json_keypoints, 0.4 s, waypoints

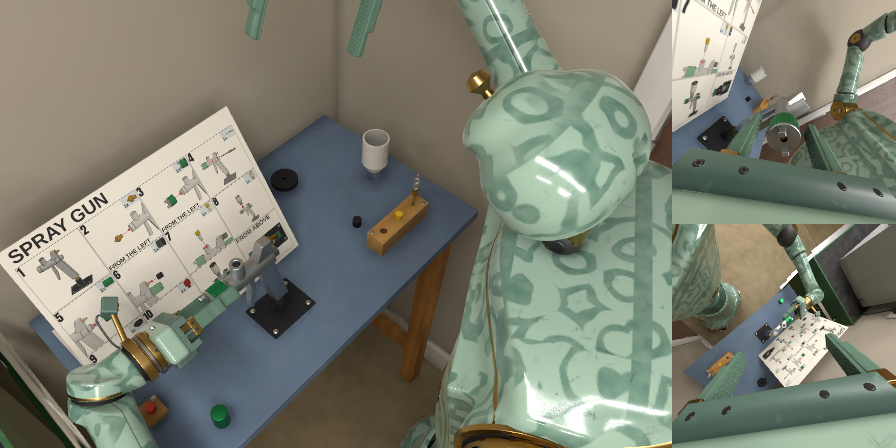R 390 -107 554, 16 41 -90, 72 57 39, 110. L 499 15 169, -42 -91 0, -64 29 72, 60. Base. Camera 188 394 905, 20 -59 -78, -95 -32 0
{"right": {"points": [371.1, -156.4, 661.3, 343.6, -144.2, 528.2, 437.3, -69.9, 579.2]}, "left": {"points": [548.6, 124.0, 169.7, 473.2, 26.5, 197.8, 523.9, 3.5, 140.7]}, "base": [0.0, 0.0, 0.000]}

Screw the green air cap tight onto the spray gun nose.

{"right": {"points": [371.1, -156.3, 661.3, 343.6, -144.1, 528.2, 437.3, -69.8, 579.2]}, "left": {"points": [548.7, 123.6, 169.4, 483.6, 21.4, 185.7, 513.5, 7.8, 152.1]}}
